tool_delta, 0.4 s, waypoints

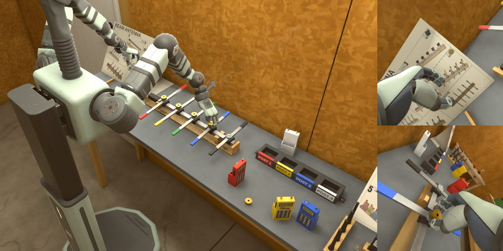R 82 939 1119, 0 100 1, 52 1 -85, 19, tips 13 24 104, 20 55 105, 5 56 105, -8 36 47. L -296 865 1500, -1 100 -1, -68 -1 -74, 37, tips 13 -14 104, 20 -64 106, 5 -64 105, -9 -34 56. Base. Camera 1031, -1 65 76, 100 2 0

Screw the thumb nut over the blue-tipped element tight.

R500498502500499589485t500505499i500498500m500497499r500500500 L500500500500500500499t500500500i500499500m500500500r500500500 B500500500
